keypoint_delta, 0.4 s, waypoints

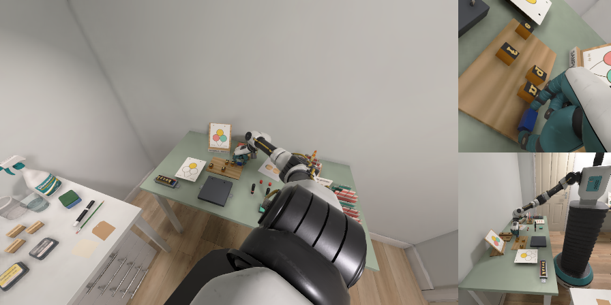R 66 698 627, 0 100 0, -95 0 32, 17, tips 15 24 124, 15 70 126, 6 43 74, -10 40 66, -22 39 59. Base. Head -51 44. Camera 1531, 0 70 72, 100 0 0

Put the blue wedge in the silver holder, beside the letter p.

R500500500483500506516500494t500505500i500494500m500500500r500500500l501500499 B500500500 E500500
